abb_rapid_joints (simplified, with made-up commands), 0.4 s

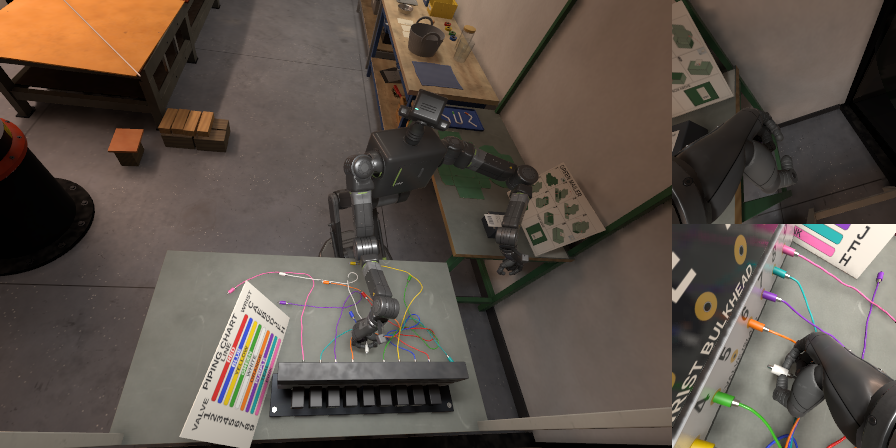R joints 45 4 15 71 -23 -99 103, 599 -374 892, 48 24 -84, -36 -83 -44, 2, tips 18 34 106, 18 57 108, 6 46 62, -10 43 55, -23 42 50. L joints 90 50 -100 101 52 -86 138, 545 306 963, 31 -20 -93, -25 -96 12, 14, tips 17 -27 106, 17 -68 108, 6 -44 74, -10 -41 66, -21 -39 60. Torso joints 332. Base. Camera 740 -747 2057, -48 33 -81, 37 92 15
T_ROB_R: MoveAbsJ [45.2,3.6,14.7,70.7,-22.8,-99.1,103.4], v10, fine, tool0;
T_ROB_R: g_MoveTo 2.4;
T_ROB_R: Set_thumb [18.5,33.9,106.1];
T_ROB_R: Set_index [18.4,57.0,107.8];
T_ROB_R: Set_middle [6.5,45.7,61.9];
T_ROB_R: Set_ring [-10.5,43.2,55.4];
T_ROB_R: Set_little [-22.6,41.5,50.3];
T_ROB_L: MoveAbsJ [90.3,50.4,-99.8,100.6,52.4,-85.9,138.3], v10, fine, tool0;
T_ROB_L: g_MoveTo 14.1;
T_ROB_L: Set_thumb [17.5,-26.6,106.0];
T_ROB_L: Set_index [17.4,-67.6,107.8];
T_ROB_L: Set_middle [6.0,-43.7,74.0];
T_ROB_L: Set_ring [-9.9,-40.6,65.7];
T_ROB_L: Set_little [-21.0,-39.3,59.5];
Set_torso [332.1];
Set_base [0.0,0.0,0.0];

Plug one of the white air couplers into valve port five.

T_ROB_R: MoveAbsJ [52.1,5.3,14.8,57.7,-22.8,-94.0,105.2], v150, fine, tool0;
T_ROB_R: g_MoveTo 0.0;
T_ROB_R: Set_thumb [18.8,40.3,103.8];
T_ROB_R: Set_index [19.6,50.4,104.4];
T_ROB_R: Set_ring [-10.6,43.4,55.3];
T_ROB_R: Set_little [-22.2,41.4,50.3];
T_ROB_L: MoveAbsJ [90.3,50.5,-99.8,100.7,52.4,-85.9,138.3], v10, fine, tool0;
T_ROB_L: g_MoveTo 14.5;
T_ROB_L: Set_thumb [17.3,-26.3,105.8];
T_ROB_L: Set_index [17.2,-68.1,107.8];
T_ROB_L: Set_middle [5.8,-43.9,73.5];
T_ROB_L: Set_ring [-10.0,-40.5,64.9];
T_ROB_L: Set_little [-21.4,-39.3,58.9];
Set_base [0.0,0.1,0.0];
